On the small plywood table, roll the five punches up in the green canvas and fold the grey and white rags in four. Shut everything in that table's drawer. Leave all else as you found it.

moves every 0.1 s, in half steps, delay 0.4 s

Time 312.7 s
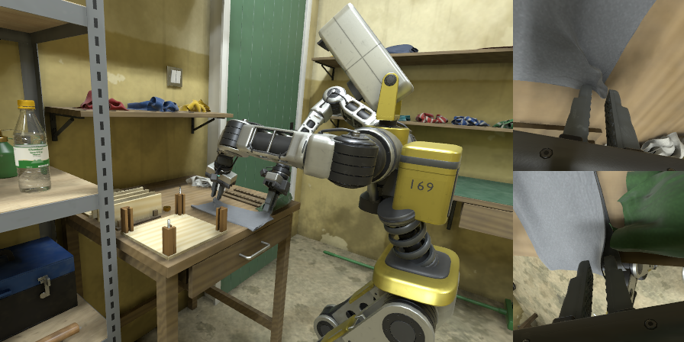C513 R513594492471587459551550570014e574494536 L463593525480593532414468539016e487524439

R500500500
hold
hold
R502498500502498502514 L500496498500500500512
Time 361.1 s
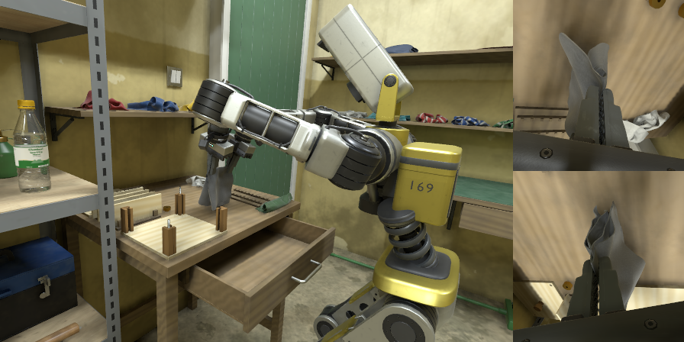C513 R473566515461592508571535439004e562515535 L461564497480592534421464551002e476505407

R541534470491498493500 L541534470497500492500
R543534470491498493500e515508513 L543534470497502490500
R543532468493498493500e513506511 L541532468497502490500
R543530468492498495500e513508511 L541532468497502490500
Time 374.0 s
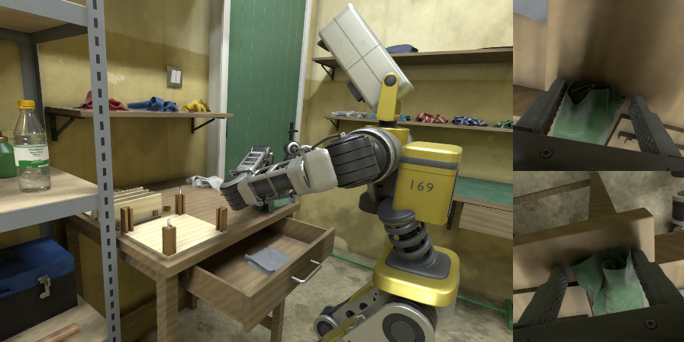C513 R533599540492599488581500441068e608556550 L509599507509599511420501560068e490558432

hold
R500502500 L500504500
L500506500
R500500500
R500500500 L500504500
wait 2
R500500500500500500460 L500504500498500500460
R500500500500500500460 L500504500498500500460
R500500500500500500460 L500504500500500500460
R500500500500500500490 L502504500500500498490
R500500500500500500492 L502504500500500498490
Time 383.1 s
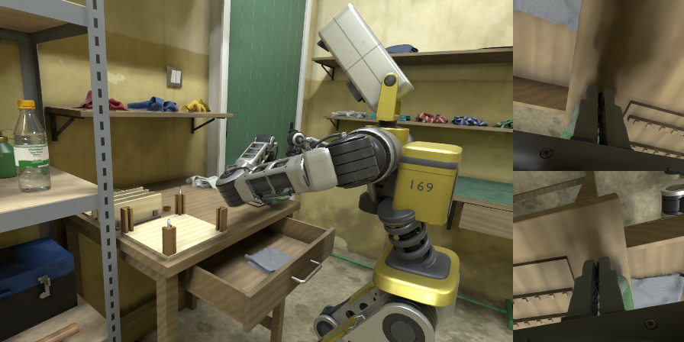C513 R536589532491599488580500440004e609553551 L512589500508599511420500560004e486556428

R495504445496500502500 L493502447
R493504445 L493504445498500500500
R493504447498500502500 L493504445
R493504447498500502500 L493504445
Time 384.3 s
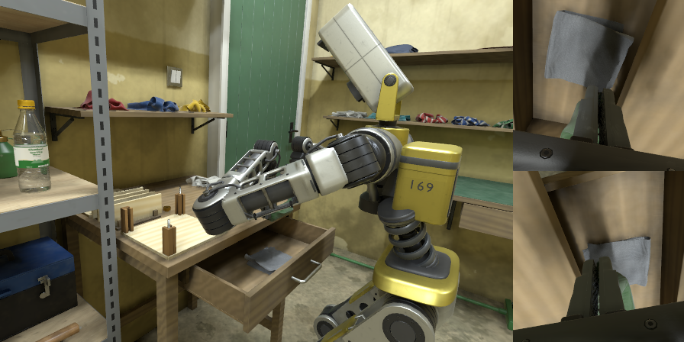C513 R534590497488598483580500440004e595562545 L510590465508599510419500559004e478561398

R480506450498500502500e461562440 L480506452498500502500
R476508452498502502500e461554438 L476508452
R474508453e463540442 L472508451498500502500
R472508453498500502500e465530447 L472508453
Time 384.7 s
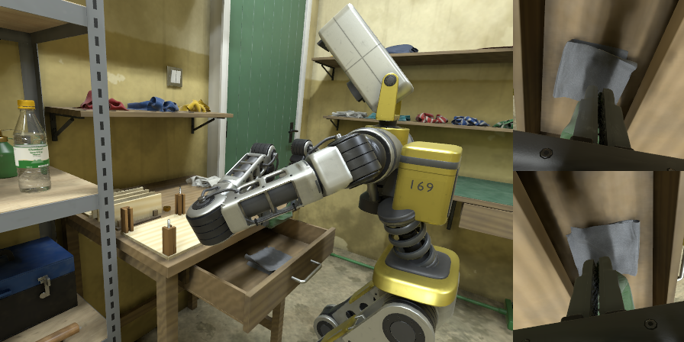C513 R531591486487598482581500441004e587568539 L507592454508599510419501559004e478560385

R472508453e466524451 L472506453
R472508453e470520453 L472508453498500502500
R472508453498500502500e472514455 L472508453
R472508453e474512457 L472508455
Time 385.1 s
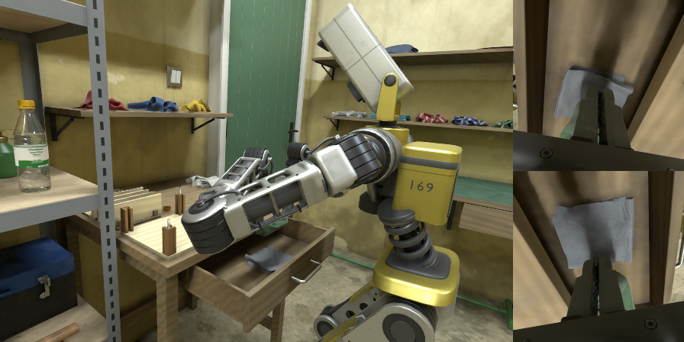C513 R525593476486597481580500440004e579578526 L502594443507599508420500559004e479557372

R472508455e474510457 L472508453498500500500
R472506455500500502500e476506460 L472506453498500502500
R472508453498500504500e477504462 L472508453
R474508453e479504464 L472508455
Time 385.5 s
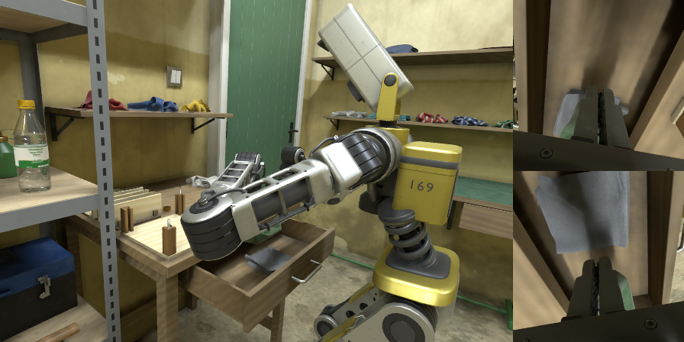C513 R519595465486597480580499441004e573581516 L496596433506600507420500559004e483552359

R474510455e479502466 L472510455498500500500
R477516462498500502500e486502473 L477516462498500502500
R481524470 L483524470
R488534481 L488532479
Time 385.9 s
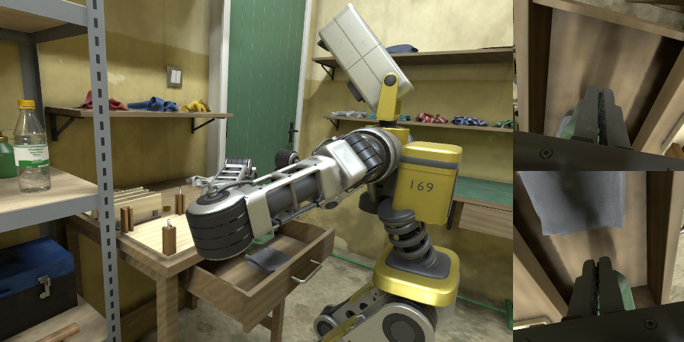C513 R513597455484596479580500441004e568582508 L490598423505600506420500559004e487545348

R493540487 L491540487
R499548494 L497548494498500502500
R500552500 L500552498
R500552502 L500554500
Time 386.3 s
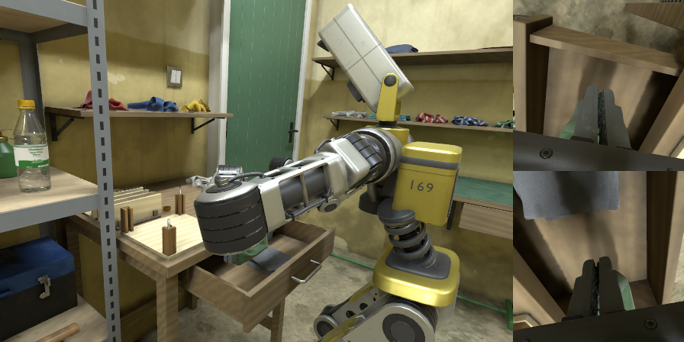C513 R509602449484596478580500441004e566583503 L486603416504600505420500559004e491541342

R500552502 L500552500
R500546500 L500544500
R500538500 L500536502
R500528500 L500528500
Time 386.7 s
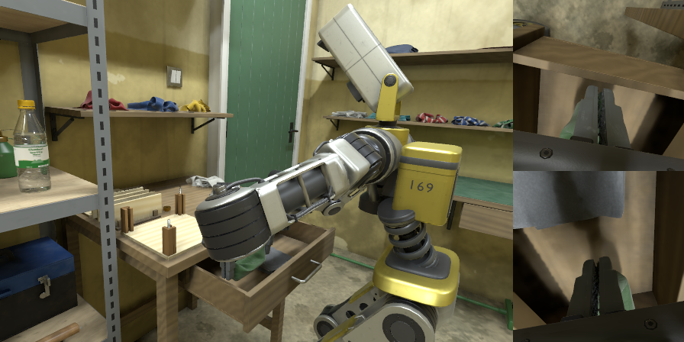C513 R509614448484596478580500441004e570586503 L485614416504600504420501559004e491544343

R500518500 L500518500
R502508500 L500508500
hold
R500500500
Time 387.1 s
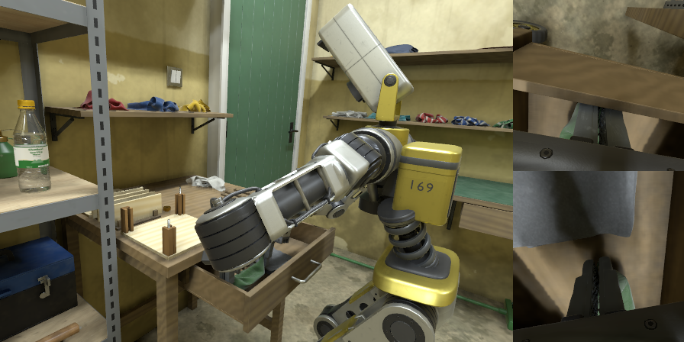C513 R509623448484596478580500441004e573588503 L485623416504600504420500559004e491548344

hold
hold
R500500500 L500502500
R500504500 L502504500
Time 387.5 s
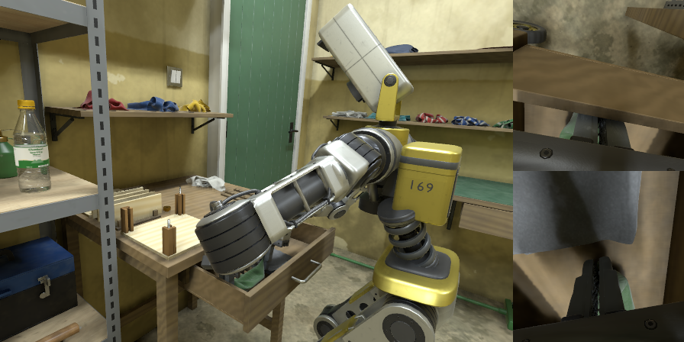C513 R509624448484596478580500441004e573589503 L485624416504600504420500559004e491549345

R502510498500500498500 L502508498
R502512498 L502510498
R502512498 L502512498
R502512498502500500500 L502512498
R502510500 L502510498
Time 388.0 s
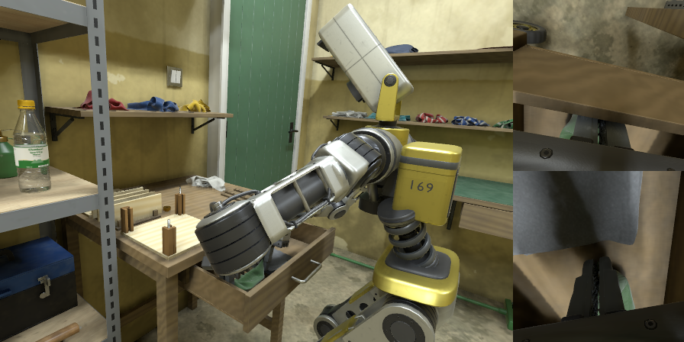C513 R509625448485596478580499441004e573589502 L485625415504600504420500559004e491549345

R500506500 L500508498
L500504500
hold
hold
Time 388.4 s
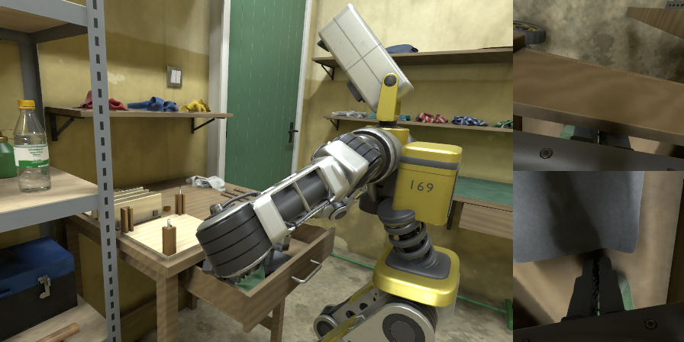C513 R510627447485597479580500441004e574589502 L486627415503600504420500559004e491550345

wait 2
R500502500500500498524 L500502500498500500524
hold
R500500498500500500500
hold
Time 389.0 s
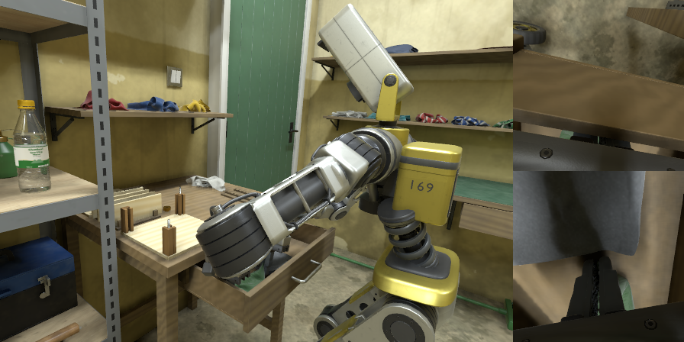C513 R510628448485597479580500441004e574589502 L486628415504600504420500559004e491550345

hold
hold
hold
hold
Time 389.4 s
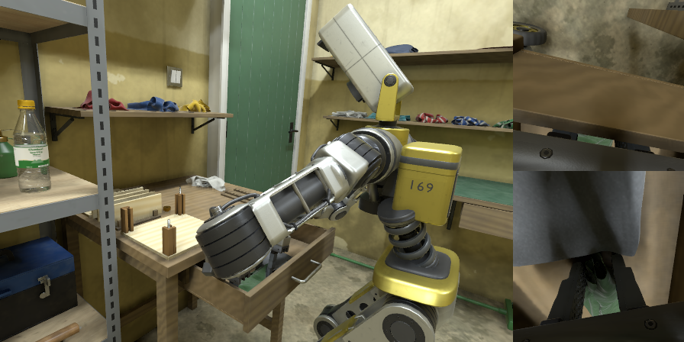C513 R510628447485597479580499441028e574589502 L486628415504600503420501559028e491551345

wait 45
R500490502 L500490500
R502480502 L500480500
R502468502 L500468500
R502458502 L500460500
R502446502 L500448500
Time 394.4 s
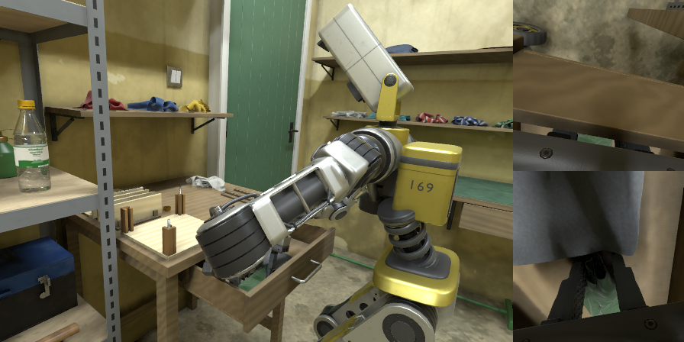C513 R510627447485597479580499441028e574589502 L486627415504600503420501559028e491550345

R502440504 L500438502
R499436506 L500434504
R501434506 L501436508
R499434506 L501436508
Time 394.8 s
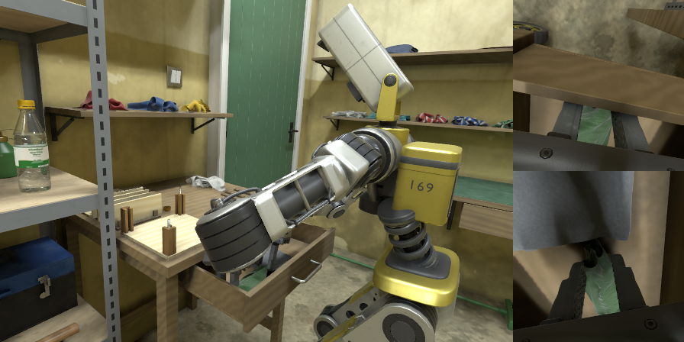C513 R510618448485597479580500441028e572588502 L486619415504600503420501559028e491547344

R499438506 L501436508
R499444506 L503444508
R502454504e485490489 L501456508
R500466504e489496487 L501466506
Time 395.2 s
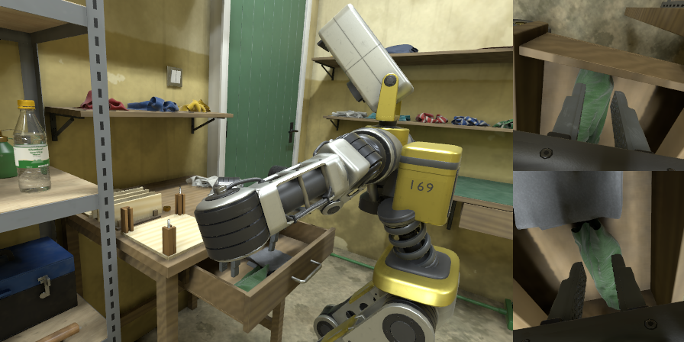C513 R510604449485597479580500440028e567584503 L486604417503600503420501559028e490543343

R500476502e491496491 L502476504
R500488502e494498495 L500488502
hold
L500500500
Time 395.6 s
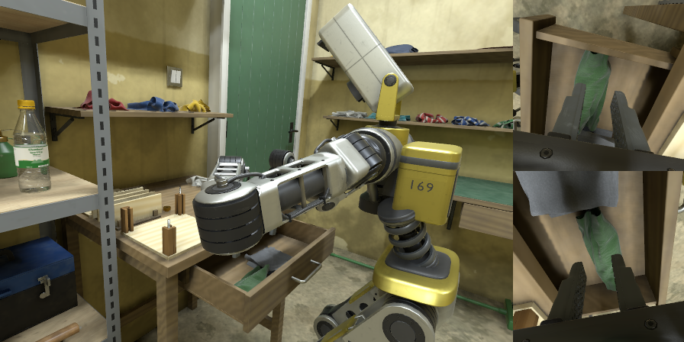C513 R510594450485597479580499441028e563581501 L486594418504600503420501559028e489541344

hold
R500500500500500500504
R499496508502496502500
R501492516504490504500
R502486526507486507500e497480534
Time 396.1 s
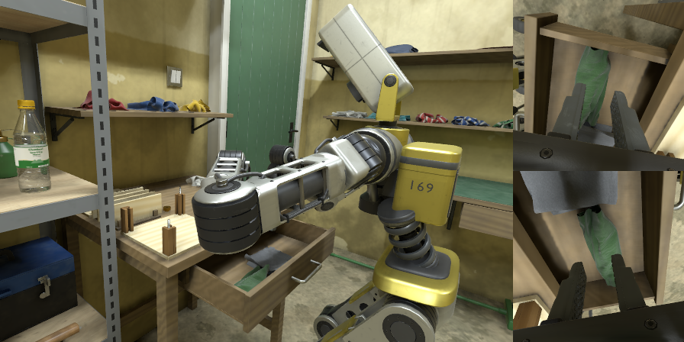C513 R510592451485597479580500440028e562581501 L486592418504600503420501559028e489541345

R501482534509482507500e493468552
R500478544511476509500e494454566
R501474550513472511500e497444576
R501470554513468511500e503436579
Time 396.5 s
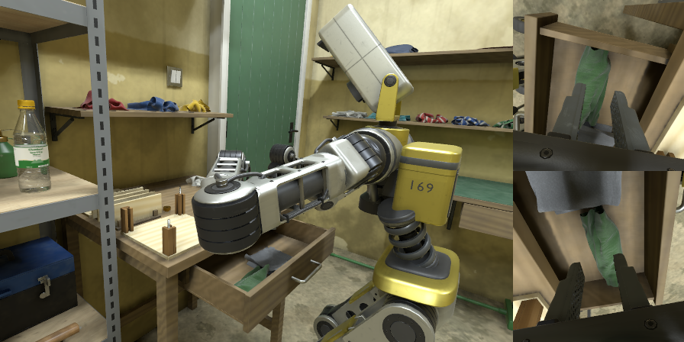C513 R510591453484597480583502444032e562579504 L486592418504600503420501559028e489541345

R501470554513468511500e507434573
R499472554513470511500e514440564
R499474554513470511500e521446558
R495476556515470509500e520450548
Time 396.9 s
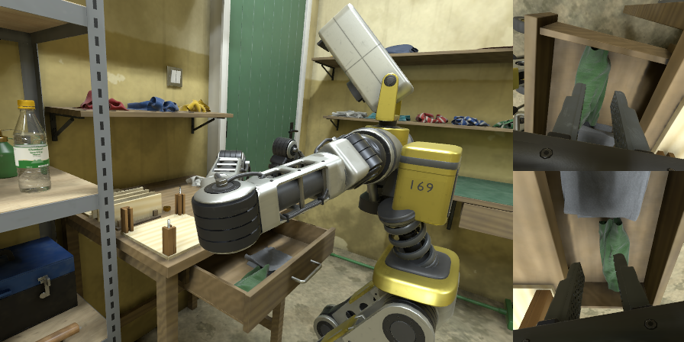C513 R510586463480597486591514461032e562568520 L486593418504600503420501559028e489541345

R491480557517470508500
R486486561520472506500
R482490565520474504500e516462528
R480494566522474502500e515450530
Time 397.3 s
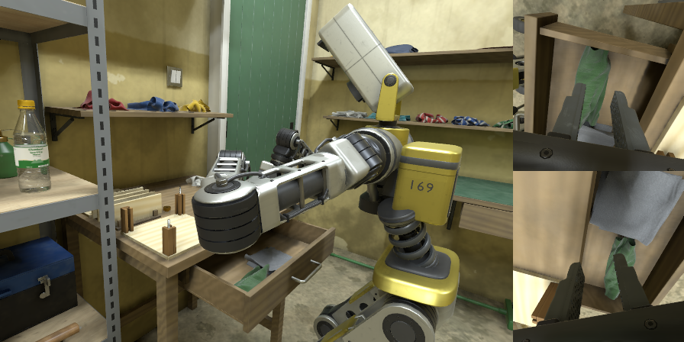C513 R510579476474596491596525489032e565555533 L486593418504600503420501559028e489541345

R478494566524472500500
R476496566524472500500
R474496566524474502500
R476496566524474502500
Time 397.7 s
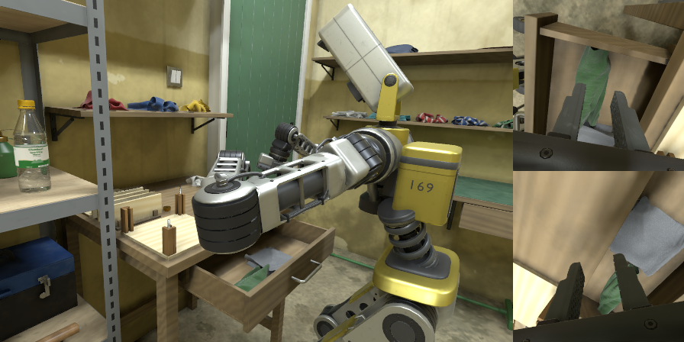C513 R507577488472596498596528510032e569547539 L486593418504600503420501559028e489541345

R476496568524474500500
R474496568522472500500
R474496566522472502500
R476496566524474502500
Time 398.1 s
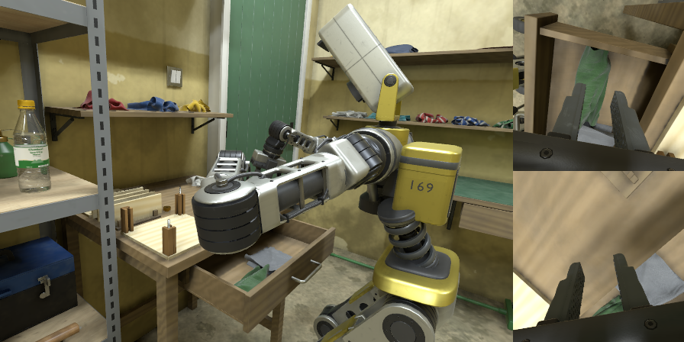C513 R501576502470595510591525533032e571542542 L486593418504600503420501559028e489541345

R474496566524474502500
R474494566524472502500
R474496566524472502500
R470500566524474502500
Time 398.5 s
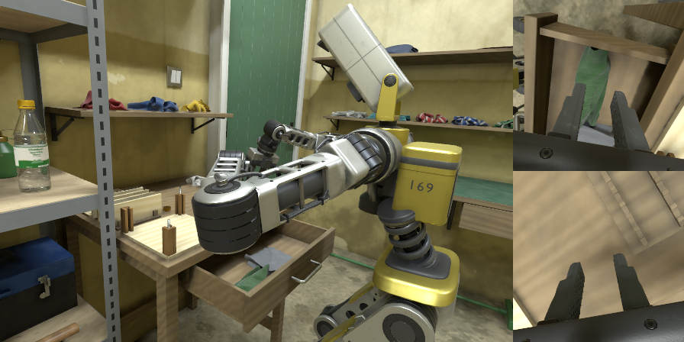C513 R496575517467592519582518555032e574538544 L486593418504600503420501559028e489541345

R466506567522476502500
R460514567520488504500
R454522568517504510500
R446532567515514511500
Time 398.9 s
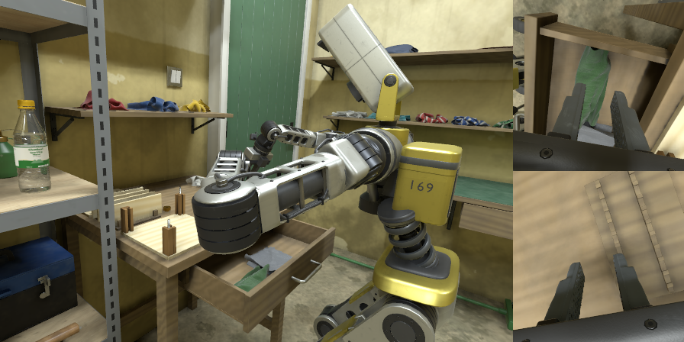C513 R490574531461588528568507573032e576536546 L486593418504600503420501559028e489541345

R443538569513518513500
R448538560511518513500
R457534550509516511500
R466524537507512509500
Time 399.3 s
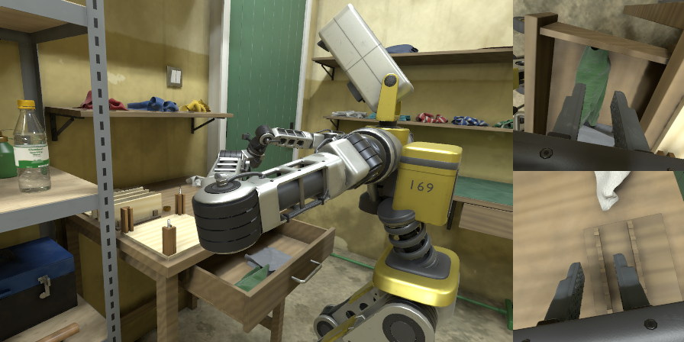C513 R481578546456582538565499576032e573538544 L486593418504600503420501559028e489541345

R478518524503508506500
R489510511502504504500
hold
R498500500
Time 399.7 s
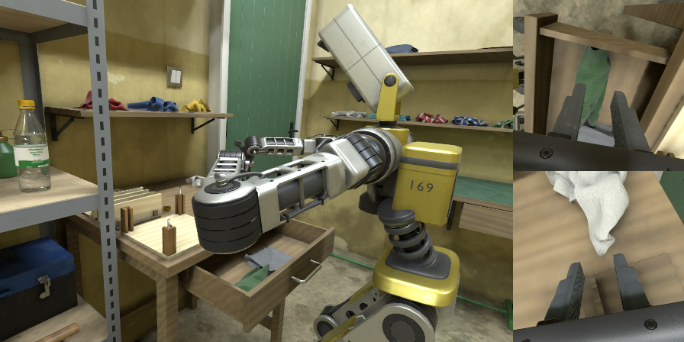C513 R470585559455575549573499568032e566542538 L486593418504600503420501559028e489541345

hold
hold
R500504502
R498508504
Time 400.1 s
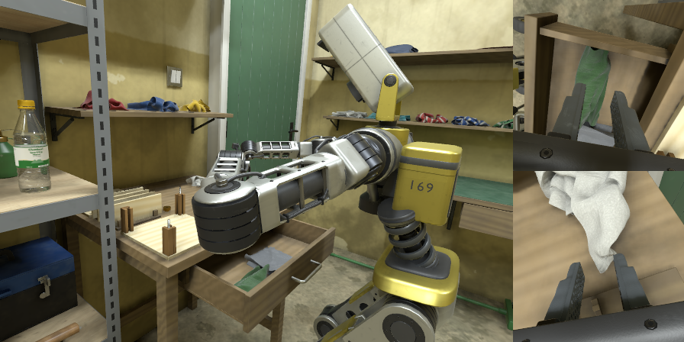C513 R468587561455573551575500566032e565543537 L486593418504600503420501559028e489541345

R495512508
R495514510
R493520511498500498500
R491524513
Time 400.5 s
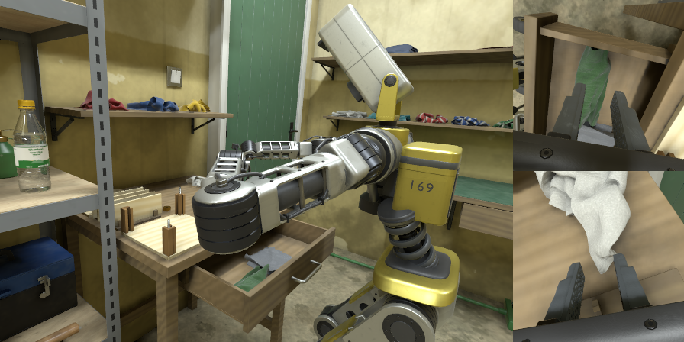C513 R468588561455573551575500566032e564543537 L486593418504600503420501559028e489541345

R493526513
R495526514
R495522510
R495520506
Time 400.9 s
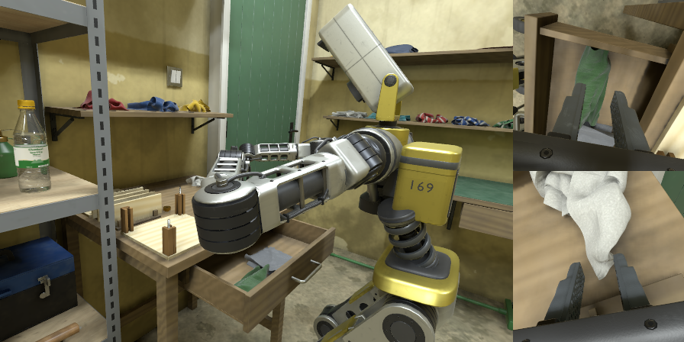C513 R466592564455574551575500566032e562544535 L486593418504600503420501559028e489541345

R498516502
R498510502498500500500
R500504502
R500502502500500500500
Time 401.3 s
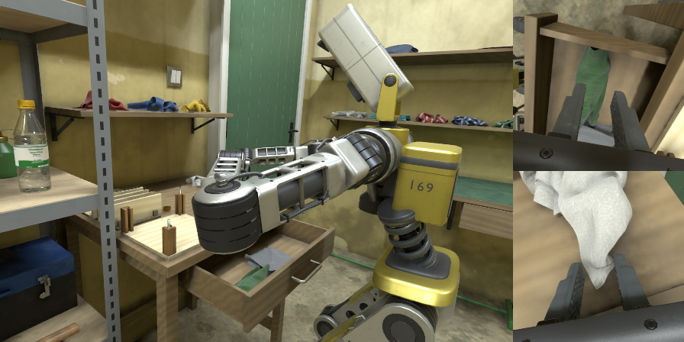C513 R465597566455574551575500566032e561546533 L486593418504600503420501559028e489541345

hold
hold
R500502502500500500490
R500502502500500500490
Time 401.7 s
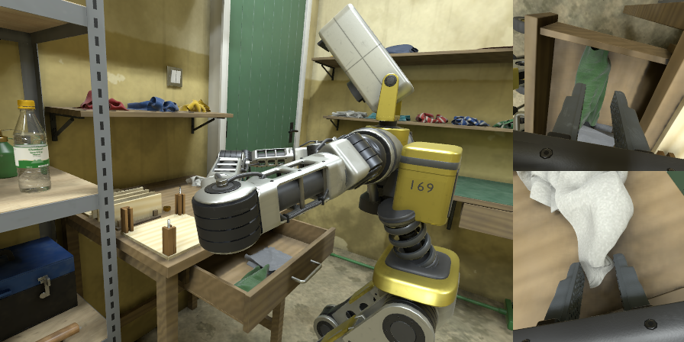C513 R465598566455574550575500566032e560547532 L486593418504600503420501559028e489541345

R498502500500500500490
R498502500500500500490
R498502498500500500494
R500502500500500500494
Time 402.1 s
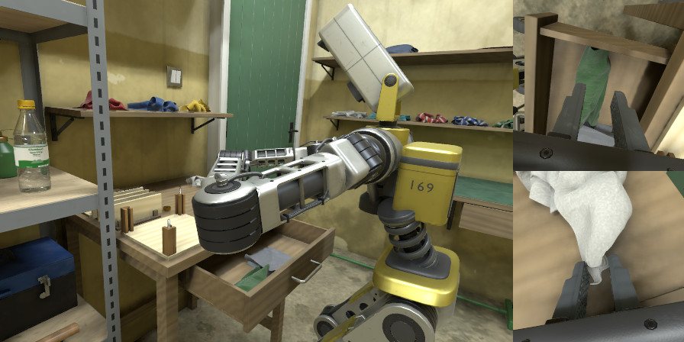C513 R465598566456574550575500566022e560547532 L486593418504600503420501559028e489541345

R500502500
hold
hold
hold
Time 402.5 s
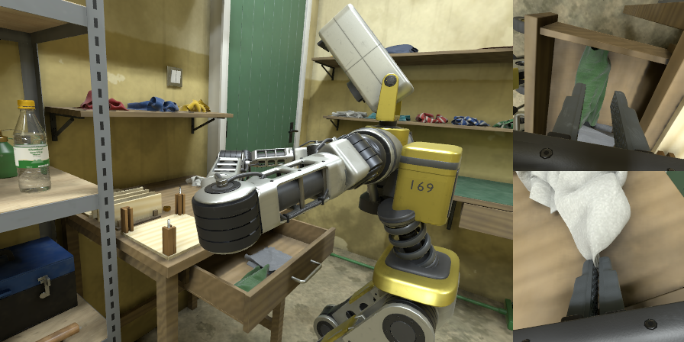C513 R465598566456574551575500566004e560547532 L486593418504600503420501559028e489541345

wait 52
R500498498 L498496502502502502512
R498494498500498500500 L496492502504504502500
R496488496 L492486501504508504500
R496482496500498502500 L492480501504510504500
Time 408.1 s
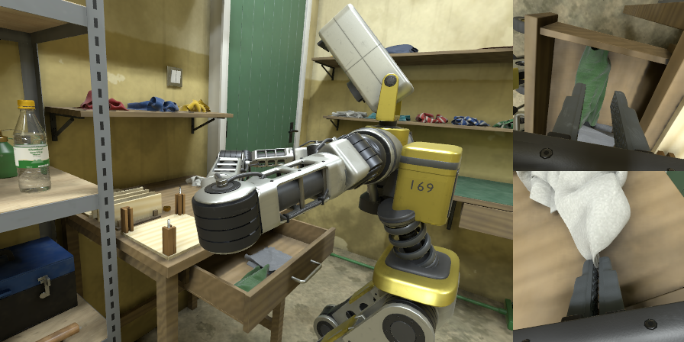C513 R465598566456574551575500566004e560547532 L486593418504600503420501559028e489541345

R497476492500496502500 L490476503506512505500
R499474492500496500500 L488470503507514507500
R497470490502494500500 L484466503509518509500
R495466489502494500500 L482462504509520509500
